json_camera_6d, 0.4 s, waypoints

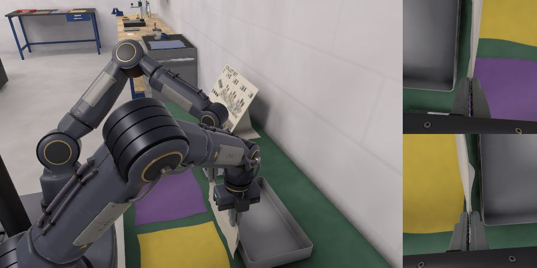R 90 235 752, 0 86 51, 96 -15 24, 3. L 36 143 907, 0 86 51, -96 14 -24, 2. Base. Camera 1596, 0 -86 -51
{"right": {"position": [0.090, 0.235, 0.752], "rotation": [-0.279, -0.492, 0.825, 0.960, -0.147, 0.237], "gripper": 0.003}, "left": {"position": [0.036, 0.143, 0.907], "rotation": [0.280, 0.489, -0.826, -0.960, 0.141, -0.242], "gripper": 0.002}, "base": [0.000, 0.000, 0.000]}

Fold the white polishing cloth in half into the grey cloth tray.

{"right": {"position": [0.131, 0.233, 0.764], "rotation": [-0.271, -0.493, 0.827, 0.963, -0.142, 0.231], "gripper": 0.005}, "left": {"position": [0.078, 0.141, 0.919], "rotation": [0.276, 0.491, -0.826, -0.961, 0.144, -0.236], "gripper": 0.001}, "base": [0.000, 0.000, 0.000]}
